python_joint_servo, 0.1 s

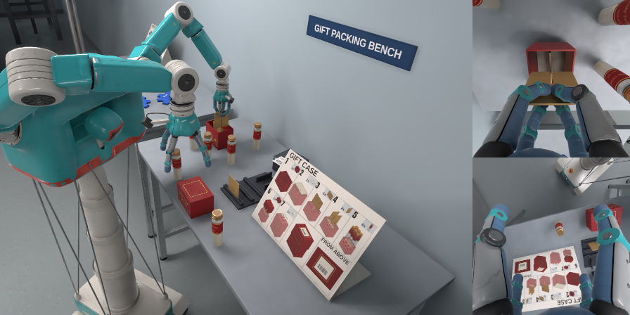R joints 124 31 -104 76 -49 79 149, 468 -37 416, 0 0 -100, 0 100 0, 126, tips 0 -73 123, 72 0 123, 0 72 123, -72 0 123. L joints 19 123 -73 108 -61 37 -94, 181 643 175, -1 0 -100, 26 -97 0, 3, tips 0 9 123, 9 0 123, 0 -8 123, -8 0 123. Torso joints 607. Base. Camera 934 -639 916, -38 74 -56, 88 48 4
right.servo_j([2.156, 0.542, -1.808, 1.322, -0.849, 1.380, 2.592])
right.gripper.move(0.126)
right.move_thumb(0.000, -0.073, 0.123)
right.move_index(0.072, 0.000, 0.123)
right.move_middle(0.000, 0.072, 0.123)
right.move_ring(-0.072, 0.000, 0.123)
left.servo_j([0.328, 2.143, -1.282, 1.885, -1.057, 0.647, -1.635])
left.gripper.move(0.003)
left.move_thumb(0.000, 0.009, 0.123)
left.move_index(0.009, 0.000, 0.123)
left.move_middle(0.000, -0.008, 0.123)
left.move_ring(-0.008, 0.000, 0.123)
torso.move(0.607)
base.move(0.000, 0.000, 0.000)

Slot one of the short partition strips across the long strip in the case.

left.servo_j([0.317, 2.119, -1.281, 1.877, -1.078, 0.632, -1.617])
left.gripper.move(0.000)
left.move_thumb(0.000, 0.003, 0.120)
left.move_index(0.002, 0.000, 0.120)
left.move_middle(-0.001, 0.001, 0.118)
left.move_ring(0.001, 0.000, 0.119)
